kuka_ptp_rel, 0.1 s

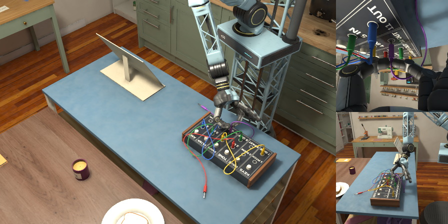R joints 2 45 36 137 -27 -27 -113, 479 407 113, 19 70 -69, -94 33 6, 3, tips 0 -16 158, 30 124 157, 0 10 159, -30 123 159. Torso joints 591. Base. Camera 1332 1197 1325, -38 -60 -70, -84 54 0

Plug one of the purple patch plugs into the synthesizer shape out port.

GRIP(0.3)
SET_thumb({thumb_x 0.0, thumb_y 2.4, thumb_z -1.3})
SET_index({index_x 0.0, index_y -2.5, index_z 1.9})
SET_middle({middle_x 0.0, middle_y -3.4, middle_z -2.8})
SET_ring({ring_x 0.0, ring_y -2.8, ring_z 2.0})
